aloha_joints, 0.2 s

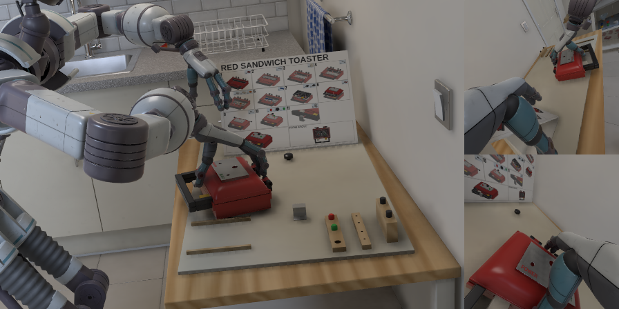R joints 107 48 -98 133 37 -78 76, 592 -75 70, 4 -9 -100, 97 25 1, 119, tips 21 -28 144, 30 144 145, 6 145 145. L joints 109 88 -83 135 84 -52 7, 523 294 179, 0 0 -100, -74 67 0, 115, tips 22 10 153, 30 -125 155, 6 -126 155. Torso joints 435. Base. Camera 703 -1709 754, -6 93 -35, 99 2 -11
[1.898, 1.532, -1.454, 2.363, 1.463, -0.907, 0.122, 0.97, 0.022, 0.010, 0.153, 0.030, -0.125, 0.155, 0.006, -0.126, 0.155, 1.876, 0.829, -1.705, 2.315, 0.638, -1.361, 1.331, 1.00, 0.021, -0.028, 0.144, 0.030, 0.144, 0.145, 0.006, 0.145, 0.145, 0.435, 0.000, 0.000, 0.000]

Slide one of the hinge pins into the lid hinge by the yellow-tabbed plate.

[1.898, 1.533, -1.454, 2.364, 1.463, -0.907, 0.122, 0.97, 0.022, 0.010, 0.153, 0.030, -0.125, 0.155, 0.006, -0.126, 0.155, 1.897, 0.833, -1.683, 2.327, 0.676, -1.378, 1.321, 1.00, 0.021, -0.028, 0.143, 0.030, 0.144, 0.144, 0.006, 0.145, 0.145, 0.435, 0.000, 0.000, 0.000]
